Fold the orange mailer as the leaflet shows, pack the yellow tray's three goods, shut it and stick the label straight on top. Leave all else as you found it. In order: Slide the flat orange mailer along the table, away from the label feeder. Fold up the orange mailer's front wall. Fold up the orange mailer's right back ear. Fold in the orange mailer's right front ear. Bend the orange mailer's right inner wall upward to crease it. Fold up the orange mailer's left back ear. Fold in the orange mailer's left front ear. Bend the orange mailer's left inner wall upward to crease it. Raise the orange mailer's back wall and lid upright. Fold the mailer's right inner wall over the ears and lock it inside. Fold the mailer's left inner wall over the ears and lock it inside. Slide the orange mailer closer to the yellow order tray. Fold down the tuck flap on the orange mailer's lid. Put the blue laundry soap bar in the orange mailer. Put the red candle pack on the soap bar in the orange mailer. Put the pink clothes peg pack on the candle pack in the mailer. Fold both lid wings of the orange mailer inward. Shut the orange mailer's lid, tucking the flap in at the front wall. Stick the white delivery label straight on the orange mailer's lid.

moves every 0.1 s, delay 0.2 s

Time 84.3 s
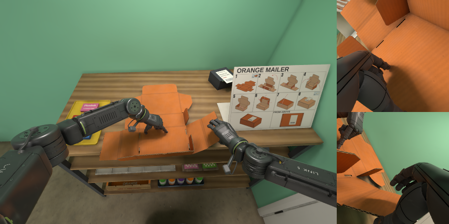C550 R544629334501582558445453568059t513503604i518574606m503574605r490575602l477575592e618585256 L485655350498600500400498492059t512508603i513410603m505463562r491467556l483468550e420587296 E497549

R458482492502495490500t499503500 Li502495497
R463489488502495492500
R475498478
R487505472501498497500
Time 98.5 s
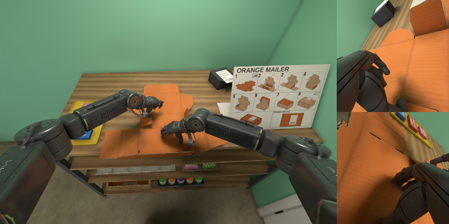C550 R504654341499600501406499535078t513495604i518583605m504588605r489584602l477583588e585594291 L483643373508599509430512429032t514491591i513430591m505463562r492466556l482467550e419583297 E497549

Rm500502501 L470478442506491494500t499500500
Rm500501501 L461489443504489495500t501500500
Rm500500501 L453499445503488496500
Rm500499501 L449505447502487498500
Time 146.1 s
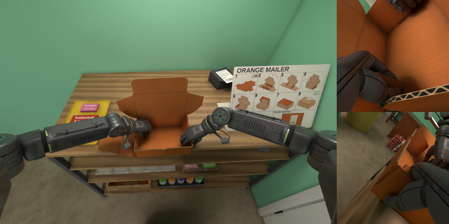C550 R524651332495600499401495490014t514539603i518566606m504567605r490568602l477574592e598584288 L473654347499598518412508452000t510467603i516456604m503458605r490459602l477460592e400582285 E497549

Rt500516492i500494499r500498500l500502500
R496499499t500501500i499500500m499500500r500502500l499501500
R496499499500501502500t500499500i500501500m500501500r500504500
R496499499r500502500
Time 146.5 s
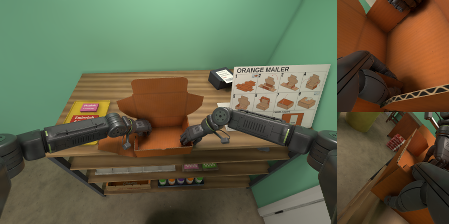C550 R524651332495600499401495490017t514537604i518566606m504567605r490567602l477574592e598584288 L473654347499598518412508452000t510467603i516456604m503458605r490459602l477460592e400582285 E497549

Rr500499500l500499500
R497499500500501501500r500497500l500498500 Lt503472486i500520489
Rt500506498r500496500l500497500
R498499500500501500500t500507498i500498500r500495500l500497500
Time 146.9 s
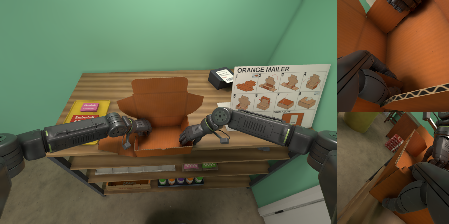C550 R523651331494600499401493491023t514533605i518568606m504568605r490568602l477573592e598584288 L473654347499598518412508452000t510466603i516456604m503458605r490459602l477460592e400582285 E497549

Rt500508497l500496500
Rt499510497i500498500r500496500l500496500 Lt503472485i500521488r500501499
Rt499511496i500498500m500498500r500496500l500496500
Rt499511496m500497500l500496500
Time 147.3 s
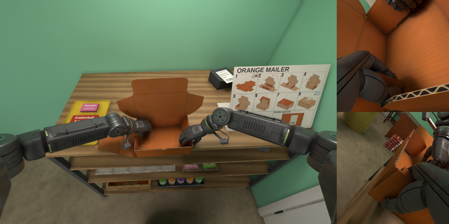C550 R523651332494600499401493491022t515533605i518567606m504568605r490565602l477568592e598584288 L473654347499598518412508452000t511466603i517456605m503458605r490459602l477460592e400582285 E497549

Rt500512496m500496500r500496499l500495500
Rt500513495m500496500r500496499l500495500 Lt504472485r499500500
Rt500514495r500496499l500495500
Rt498506497i500497499m499500500r500498499l500501500
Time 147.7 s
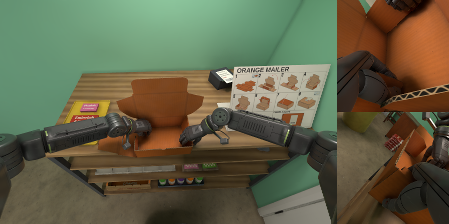C550 R523651332494600499401494491019t514533605i518566606m504565605r489564602l477562592e598584288 L473654347499598517412508452000t510466603i516456604m503458605r490459601l477460592e400582285 E497549

Rt498501499i500494499r500499500
Rt498500500r500501500
Rt500511496m500497500r500499500
Rt502526488i499490498m500493499r500497500
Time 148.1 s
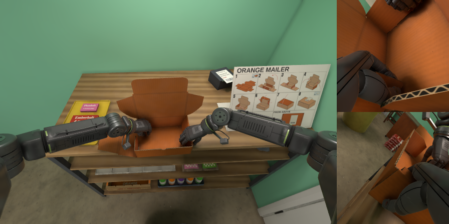C550 R523651331494600499401493491020t514531605i518564605m503565605r489564602l477563592e598584288 L473654347499598518412508452000t511466603i516456605m503458605r489459602l477460592e400582285 E497549

Rt504536478i499483496m501490497r500495499
Rt504534479 Li500520489r501504499
R497499500i500484496m500493498r500496499
Rt503530482i500486496r500497500
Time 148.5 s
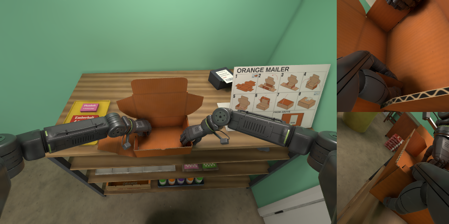C550 R523651331494600499401494491009t514537603i517559605m504560604r489560601l477563592e598584288 L472654347499598518412507452000t511466603i516456604m503458605r489459602l477460592e400582285 E497549

hold
R497498500m500496499r500497500l500499500
hold
Rt503529481r500497499
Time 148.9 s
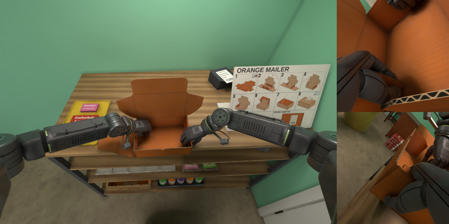C550 R523651331494600499401494491007t515538603i518558605m503558604r489558602l477563592e598584288 L472654347499598518412507452000t511466603i517456604m503458605r489460602l477460592e400582285 E497549

hold
Rr501497499
hold
hold
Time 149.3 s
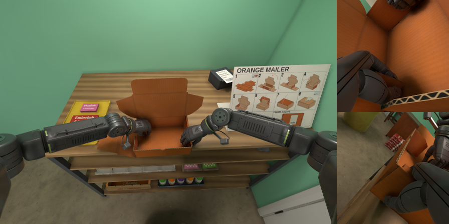C550 R523651331494600499401494491007t515538603i518557605m503558604r490557601l477563592e598584288 L472654347499598518412507452000t511466603i517456604m503458605r489460602l477460592e400582285 E497549

R497502500t502526485i499490497m500497499r500498500
R497506500t501520489i499493498m500499499r500499500
R497510500t500516492i499496499m500501500
R497514500t499513494i500497499l500501500
R498517500t500513494
R498520500t499512495i500498499m500501500
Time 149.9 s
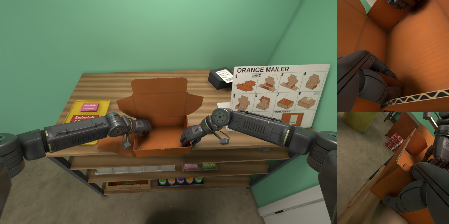C550 R523652332494600500401494491008t515537603i518558605m503559604r490557602l477563592e598585288 L472654347499598518412508452000t511466603i517456605m503458605r489460602l477460592e400582286 E497549

R499521500t499511496i500499500l500501500
R499520499t499511496i499500500m500501500
Rt499512496
Ri500501500l500502500
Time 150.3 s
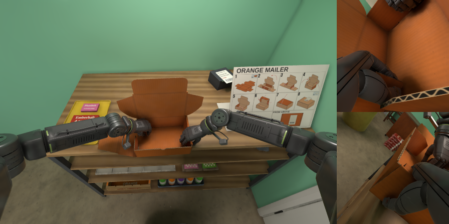C550 R523653333494600501401494492012t515534604i518557604m503559604r490557601l477564592e598586289 L473654348499598518412508452000t511466603i517456605m503458605r489460602l477460592e401583287 E497549

Rt499512496m500501501
Lt504472485i500521488m501510494r501502499
Rl500502500
hold
Lm502511493r500502499
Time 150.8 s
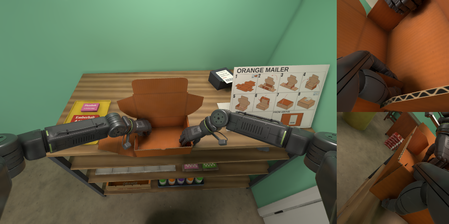C550 R523653333494600501401495492014t515532605i518557604m503561605r490557601l476567592e598586289 L473654348499598518412508452000t510466603i516456605m502458605r490459602l477460592e401583287 E497549

Rt499512496l501502500
hold
hold
Rl501502500
hold
hold
Rl500502500
hold
hold
Rl501502500 Lt506472485i500520489m502512493r500501500
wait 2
Rl501502499 Li500521488m500509495
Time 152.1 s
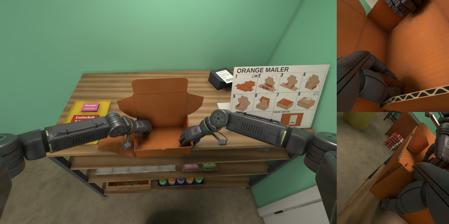C550 R523653333494600502401495492014t515532605i518557604m503561605r490557601l476573592e598586289 L473654348499598518412508452000t511466603i517456605m503458605r489459602l477460592e401583287 E497549

hold
hold
Lm503513492
hold
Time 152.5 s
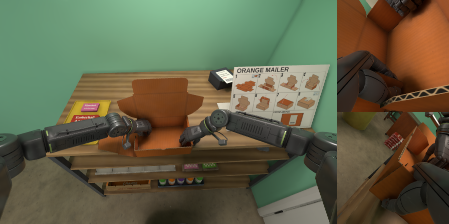C550 R523653333494600502401495492014t515532605i518557604m503561605r490557601l477572592e598586289 L473654348499598518412508452000t511466603i516456605m501458605r489459602l477460592e401583287 E497549

hold
Li500520489m501510494
hold
Lm500509495
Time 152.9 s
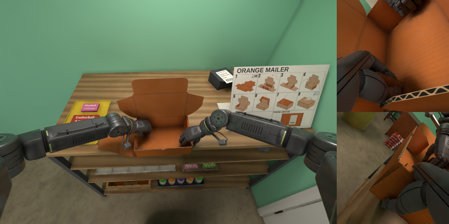C550 R523653333494600502401495492014t515532605i518557604m503561605r490557601l477572592e598586289 L473654348499598518412508452000t511466603i517456605m504458605r489459602l477460592e401583287 E497549

hold
Li499521488m501510494
Lm503513491
hold
Lm502511493
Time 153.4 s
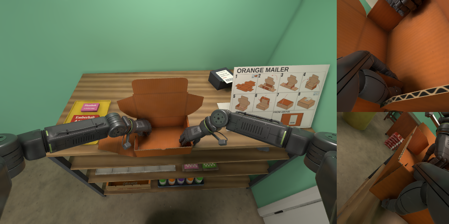C550 R523653333494600502401495492014t515532605i518557604m503561605r490557601l477573592e598586289 L473654348499598518412508452000t511466603i517456605m503458605r489459602l477460592e401583287 E497549

Lm501509494
hold
Lm502511493
Lm503513492r501502499
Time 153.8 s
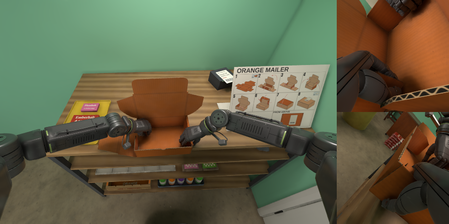C550 R523653333494600502401495492014t515532605i518557604m503561605r490557601l477573592e598586289 L473654348499598518412508452000t511466603i517456605m501458604r489459602l477460592e401583287 E497549

Lm502512493
Lm501510494
Lm500508495
hold
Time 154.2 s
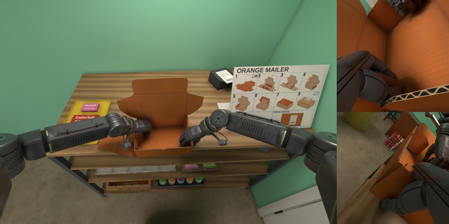C550 R523653333494600502401495492014t515532605i518557604m503561605r490557601l477573592e598586289 L473654348499598518412508452000t511466603i517456605m504458605r489459602l477460592e401582287 E497549

Lm501510494
Lm502511493
hold
hold
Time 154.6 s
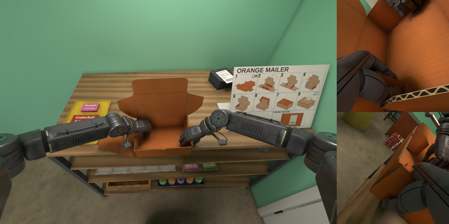C550 R523653333494600502401495492014t515532605i518557604m503561605r490557601l477574592e598586289 L473654348499598518412508452000t511466603i517456605m502458604r489459602l477460592e401583287 E497549

Lm501509495
hold
Lm500507496
Lm498504498
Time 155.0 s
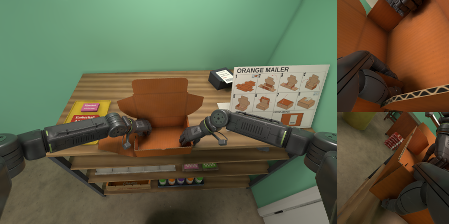C550 R523653333494600502401495492014t515532605i518557604m503561605r490557601l477574592e598586289 L473654348499598518412508452000t512466603i517456605m506458605r489459602l477460592e401582287 E497549

hold
Lt505472484m499506497
Lm500508496
hold
hold
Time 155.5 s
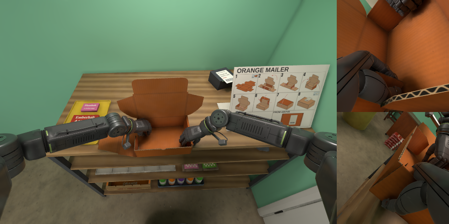C550 R523653333494600502401495492014t515532605i518557604m503561605r490557601l477574592e598586289 L473654348499598518412508452000t512466603i517456605m505457605r489459602l477460592e401582287 E497549

Lm498506497
hold
hold
Lm501510494
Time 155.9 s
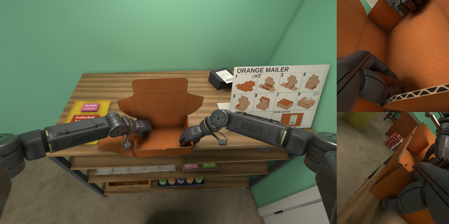C550 R523653333494600502401495492014t515532605i518557604m503561605r490557601l477574592e598586289 L473654348499598518412508452000t512466603i517456605m504457605r489459602l477460592e401582287 E497549

hold
Lm502512493
Lm503513492
Lm502512493
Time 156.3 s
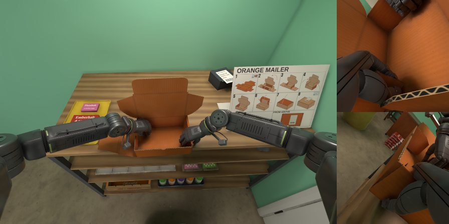C550 R523653333494600502401495492014t515532605i518557604m503561605r490557601l477574592e598586289 L473654348499598518412508452000t511466603i517456605m502458604r489459602l477460592e401583287 E497549

Lm501510494
Lm500508495r500503499
Lm499507496
hold
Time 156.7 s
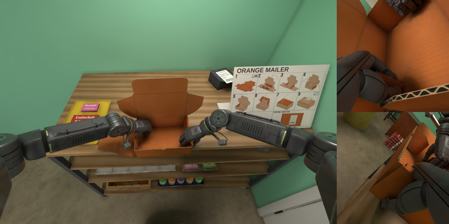C550 R523653333494600502401495492014t515532605i518557604m503561605r490557601l477574592e598586289 L473654348499598518412508452000t512466603i517456605m504458605r489459602l477460592e401582287 E497549

Lm502511494
hold
Li499521488m502512493r501502499
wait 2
Lm500508495
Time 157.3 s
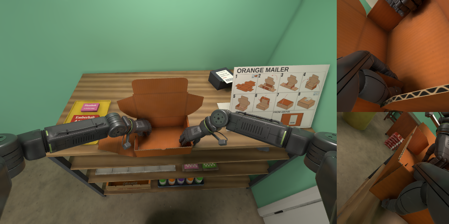C550 R523653333494600502401495492014t515532605i518557604m503561605r490557601l477574592e598586289 L473654348499598518412508452000t511466603i517456605m503458605r489460602l477460592e401582287 E497549

hold
hold
Lt506472485m503512493r501503499
hold
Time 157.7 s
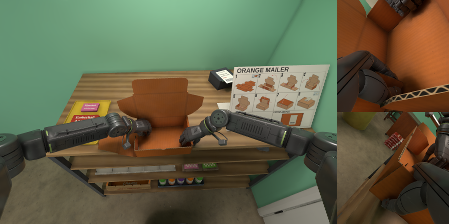C550 R523653333494600502401495492014t515532605i518557604m503561605r490557601l477574592e598586289 L473654348499598518412508452000t511466603i517456605m502458605r489460603l477460592e401582287 E497549

hold
R502511499
R502505499t500521491i500496499m500498499l500501500
R502500499t502531483i500490497m500494498r500498500l500500501
R502496499t503535479i499488496m500493497
R501495499t503535479i499488496m500494498r500497499 Li499520489m502510494r500503498
Rr500497499l500499500
